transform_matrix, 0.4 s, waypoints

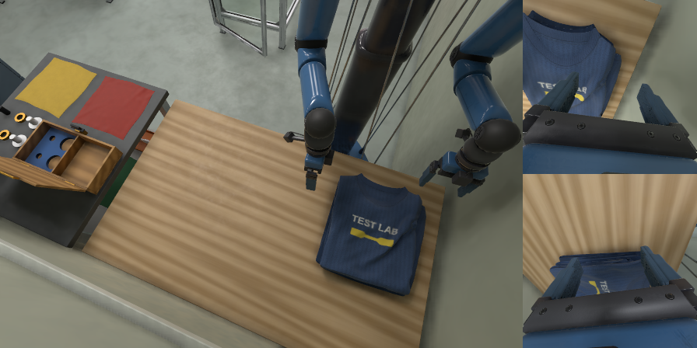R 343 -144 969, 18 11 -98, -98 12 -17, 93. L 321 216 1004, 17 3 -98, 12 99 5, 94. Base. Camera 682 -207 1759, -35 -12 -93, -22 97 -4
right matrix: -0.094 -0.979 0.180 0.343 -0.987 0.115 0.113 -0.144 -0.132 -0.167 -0.977 0.969; gripper: 0.093
left matrix: -0.977 0.123 0.172 0.321 0.130 0.991 0.033 0.216 -0.166 0.055 -0.985 1.004; gripper: 0.094
base: 0.000 0.000 0.000

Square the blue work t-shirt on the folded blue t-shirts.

right matrix: -0.098 -0.978 0.185 0.336 -0.986 0.120 0.112 -0.144 -0.132 -0.172 -0.976 0.972
left matrix: -0.976 0.122 0.180 0.314 0.130 0.991 0.033 0.216 -0.175 0.056 -0.983 1.006
base: -0.089 0.000 -0.002
